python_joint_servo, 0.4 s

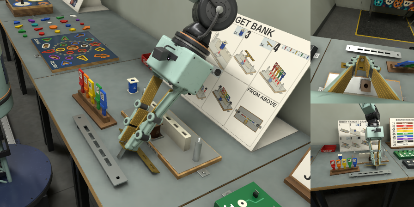R joints 55 53 87 -32 65 -35, 338 -726 53, -58 -1 -82, -1 100 0, 22. Torso joints 143. Base. Camera 81 -1218 506, 45 71 -54, 86 -51 6
arm.servo_j([0.962, 0.929, 1.525, -0.560, 1.131, -0.616])
arm.gripper.move(0.022)
torso.move(0.143)
base.move(0.000, 0.000, 0.000)

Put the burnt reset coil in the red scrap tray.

arm.servo_j([0.962, 0.912, 1.527, -0.557, 1.141, -0.625])
arm.gripper.move(0.028)
